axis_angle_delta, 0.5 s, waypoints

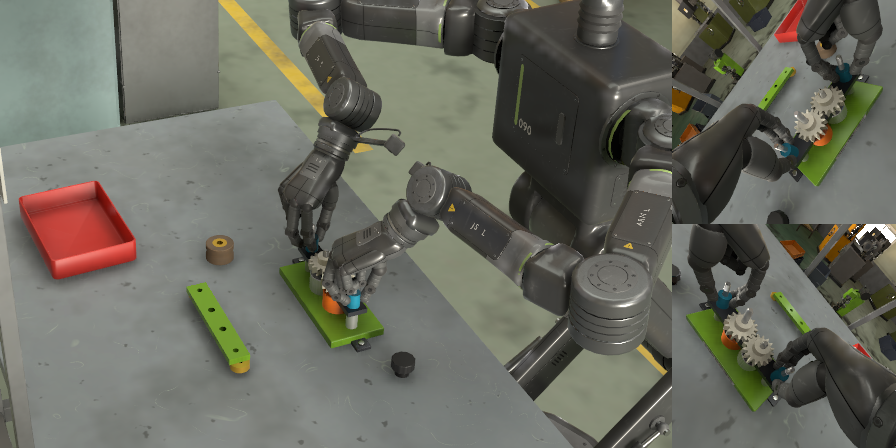R 432 -81 75, 0 4 -100, 91 41 2, 13, tips 14 31 124, 24 58 125, 6 60 125, -10 43 56, -22 41 51. L 434 71 76, 1 -1 -100, -90 44 -1, 12, tips 15 -31 124, 24 -59 125, 6 -58 125, -10 -43 56, -22 -42 51. Base. Camera 1080 1219 1106, -39 -73 -57, -90 43 6

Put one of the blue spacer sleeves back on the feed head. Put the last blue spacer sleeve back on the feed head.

right position: 0.0 0.0 1.6; gripper: 3.6; thumb: 0.1 -1.3 0.0; index: 0.0 1.6 0.0; middle: 0.0 1.4 0.0; ring: 0.1 -0.3 0.3; little: 0.0 -0.1 0.4
left position: 0.0 0.0 1.5; rotation: 0.65 0.76 0.08 0.1; gripper: 3.5; thumb: 0.0 1.2 0.0; index: 0.0 -1.4 0.0; middle: 0.0 -1.5 0.0; ring: 0.0 0.1 0.2; little: 0.0 0.1 0.4
base: 0.0 0.0 0.0
